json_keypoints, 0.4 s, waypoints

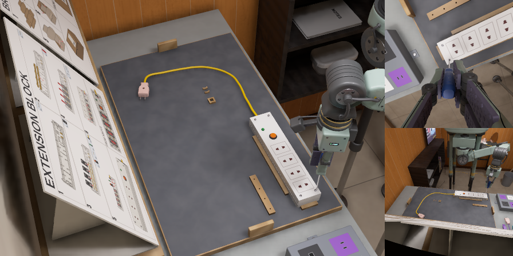R 519 248 154, 3 0 -100, -36 -93 -1, 13. Base. Camera 972 861 1124, -17 -63 -76, -96 28 -2
{"arm": {"points": [515.8, 247.7, 274.0, 525.1, 263.6, 154.3, 513.2, 232.4, 153.9]}, "base": [0.0, 0.0, 0.000]}

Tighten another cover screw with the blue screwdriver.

{"arm": {"points": [516.2, 249.7, 272.0, 530.8, 249.3, 152.2, 506.2, 243.5, 151.9]}, "base": [0.1, 0.0, 0.000]}
